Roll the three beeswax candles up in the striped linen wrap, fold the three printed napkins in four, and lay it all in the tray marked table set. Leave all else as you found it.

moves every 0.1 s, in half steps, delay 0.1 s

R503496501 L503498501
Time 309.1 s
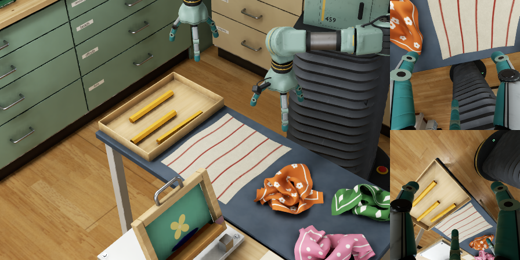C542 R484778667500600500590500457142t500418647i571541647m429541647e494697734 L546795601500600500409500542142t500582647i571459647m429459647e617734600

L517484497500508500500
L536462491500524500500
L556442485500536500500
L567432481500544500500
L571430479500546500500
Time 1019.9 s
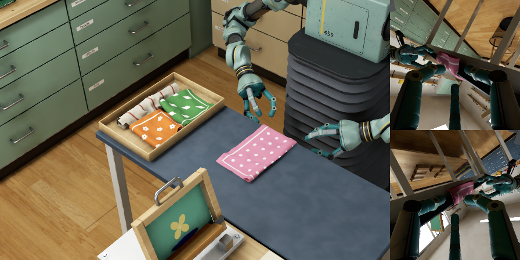C542 R537830635528537412557420484044t500470647i526515646m474515647e523815757 L574830602410538520521580444044t500530646i526485647m474485647e692828605

hold
hold
R501498502 L502498503
Re494494501 L499498503
hold
hold
R500498500 L501498502
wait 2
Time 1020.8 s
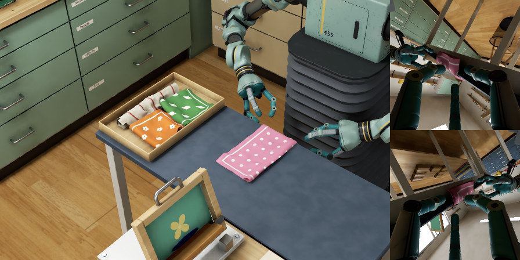C542 R537830635528537412557420484044t500470647i526515646m474515647e523814757 L573830602410538520521580444044t500530646i526485647m474485647e692828605

R500502496t500496500i504502500m496502500 L497502499t500504500i503498500m497498500
R501506490t500494500i505503500m495503500 L489504497t500506500i505497500m495497500
R502508483 L484506495
R501506481 L481506495t500503500i503498500
R502504478i501501500 L479504496
R502502478 L477502497
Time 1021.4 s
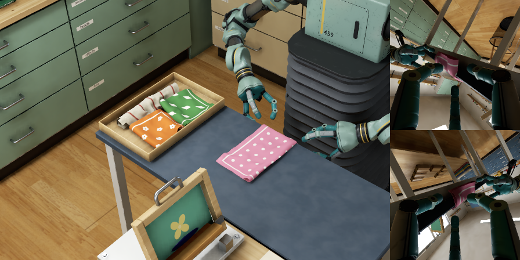C542 R536831633528537412558420484055t500464647i531517647m469518647e523816755 L571831602410538520521580444055t500535646i531483647m469482647e690830605

R501500474 L476500498
R500498472 L473500497
R502498471 L472498500
R505498472 L472498504
R512496473 L472496511
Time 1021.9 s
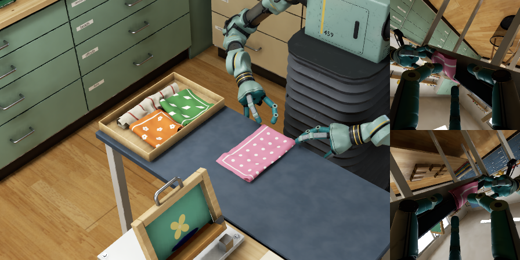C542 R536832628528537412557420484056t500464647i531518647m469518647e523820749 L566832601410538520521580444056t500536647i531482647m469482647e684832604

R521496472 L474496519
R530496472 L471496526
R533496470 L471496530
R529496474 L472496527
R525498479t500501500i499499500m501499500 L479498523t500499500i498501500m502501500
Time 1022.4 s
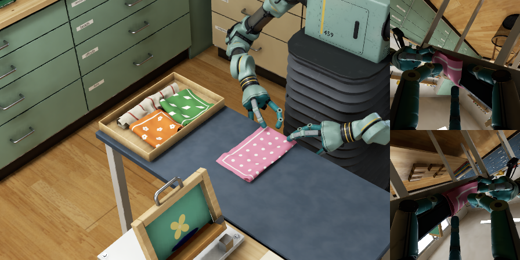C542 R540832622528537412557420484056t500464647i531518647m469518647e525826742 L560832604410538520521580444056t500536647i531482647m469482647e677835606

R518496492i499500500e505510488 L492498518i499500500m501501500
R514496501e502504499 L502496515
R513496511e502498508 L510496513
R512496514t500504500i497498500m504498500e504498511 L512494514t500496500i496502500m504502500
R512496514t500505500i496497500 L513496511t500495500i496503500m505503500
